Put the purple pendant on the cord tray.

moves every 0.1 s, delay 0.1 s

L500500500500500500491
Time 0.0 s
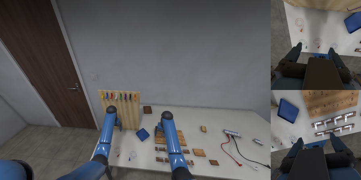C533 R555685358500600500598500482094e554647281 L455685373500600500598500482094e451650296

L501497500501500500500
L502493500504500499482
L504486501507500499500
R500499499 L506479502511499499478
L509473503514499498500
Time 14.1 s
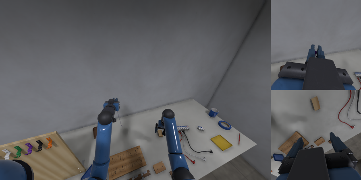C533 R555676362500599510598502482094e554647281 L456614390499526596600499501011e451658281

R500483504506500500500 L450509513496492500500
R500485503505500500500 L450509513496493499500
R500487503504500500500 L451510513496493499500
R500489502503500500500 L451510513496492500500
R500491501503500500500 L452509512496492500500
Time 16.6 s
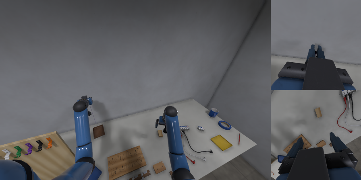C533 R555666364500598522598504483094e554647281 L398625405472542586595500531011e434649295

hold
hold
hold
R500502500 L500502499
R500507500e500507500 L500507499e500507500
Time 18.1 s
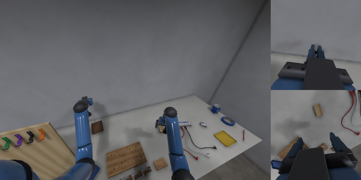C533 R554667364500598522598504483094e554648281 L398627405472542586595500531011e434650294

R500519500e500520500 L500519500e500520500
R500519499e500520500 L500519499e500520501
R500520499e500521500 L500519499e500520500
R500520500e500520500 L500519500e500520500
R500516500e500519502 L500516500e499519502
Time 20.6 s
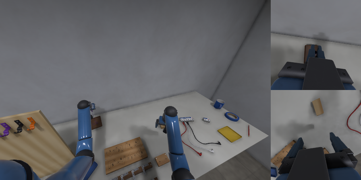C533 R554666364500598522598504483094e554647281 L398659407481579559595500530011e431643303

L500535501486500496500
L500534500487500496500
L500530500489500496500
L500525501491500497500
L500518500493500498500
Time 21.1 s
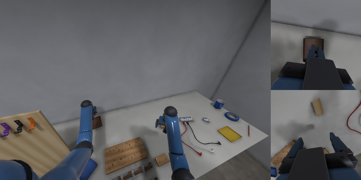C533 R554666364500598522598504483094e554647281 L398678407488592538595500530011e428636310

L500511499495500499500
hold
L500501500
hold
hold
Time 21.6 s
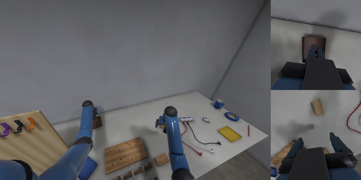C533 R554666364500598522598504483094e554647281 L397682407489594532595501530011e428634312

L500504499
L500510498
L500517497
L500520497
L500520497501500499500
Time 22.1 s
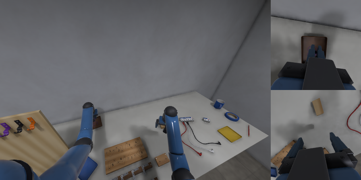C533 R554666364500598522598504483094e554647281 L398689406489594532595501530011e428635311

L500518498
L500515498
L500511498
L500507499
L500505499
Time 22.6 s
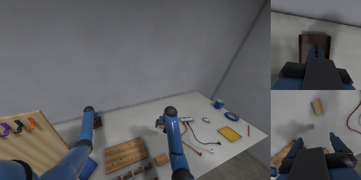C533 R554666364500598522598504483094e554647281 L397696406490594533595499530011e428636310

hold
hold
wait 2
L500500500500500500517
hold
hold
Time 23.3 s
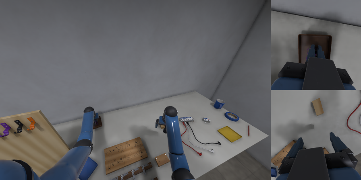C533 R554666364500598522598504483094e554647281 L397697405490594533595499530017e428636310

hold
L500498499
L500493499
L501485499500500500540
L502473496500500500540
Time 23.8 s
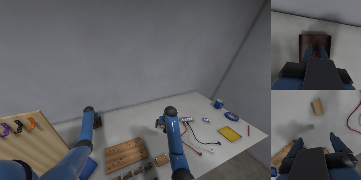C533 R554666364500598522598504483094e554647281 L398694405490594533595499530043e428637310

L502463492500500500540
L504455487500500500537
L506452481
L507455477499500500500
L507462477
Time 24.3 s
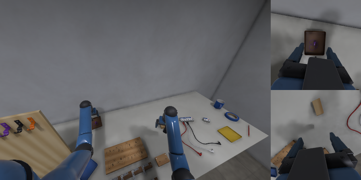C533 R554666364500598522598504483094e554647281 L400670397490594533595500530094e430641305

L506473481
L504483487
L502492494
hold
hold
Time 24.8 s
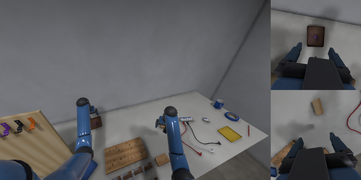C533 R554666364500598522598504483094e554647281 L402662391490594533595500530094e430642304

hold
hold
hold
hold
hold
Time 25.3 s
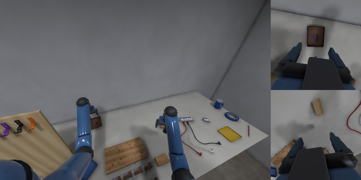C533 R554666364500598522598504483094e554647281 L402662391490594533595500530094e430642304

hold
hold
hold
hold
hold
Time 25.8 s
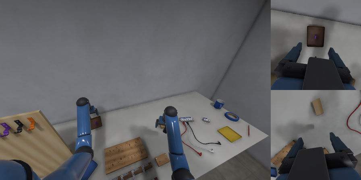C533 R554666364500598522598504483094e554647281 L402662391490594533595500530094e430642304

done
